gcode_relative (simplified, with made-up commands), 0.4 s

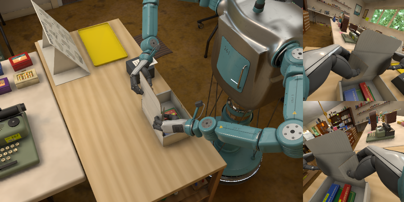R 523 -84 930, 0 86 -50, 100 -1 -1, 21, tips 15 29 123, 21 65 124, 4 66 124. L 526 83 931, -2 -87 -50, -100 2 1, 21, tips 15 -30 123, 21 -66 125, 4 -66 124. Base. Camera 877 734 1899, -28 -59 -76, -90 43 -1

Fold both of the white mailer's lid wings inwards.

T1 G91 G1 X2.5 Y7.1 Z-0.3 A0.0 B0.0 C0.0 S11.5
T1 M100 (thumb) -0.3 3.3 -0.8
T1 M100 (index) 0.0 -1.1 0.3
T1 M100 (middle) 0.0 -1.0 0.5
T2 G91 G1 X1.2 Y-7.4 Z-0.1 A0.0 B0.0 C0.0 S0.0
T2 M100 (thumb) 0.6 -3.7 -0.6
T2 M100 (middle) 0.0 1.4 0.1
